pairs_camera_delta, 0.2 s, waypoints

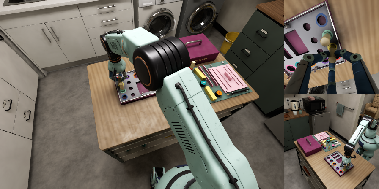R -131 -96 781, 0 52 85, -85 -45 28, 16, tips 0 -14 146, 15 8 146, -14 9 146. Base. Head 7 59. Camera 701, 0 -52 -85

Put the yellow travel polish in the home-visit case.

position x=+0 y=+0 z=+1 grip=+5 thumb thumb_x=+0 thumb_y=-3 thumb_z=+0 index index_x=+3 index_y=+2 index_z=+0 middle middle_x=-3 middle_y=+2 middle_z=+0 | base forward=+0 left=+0 turn_left=+0.0
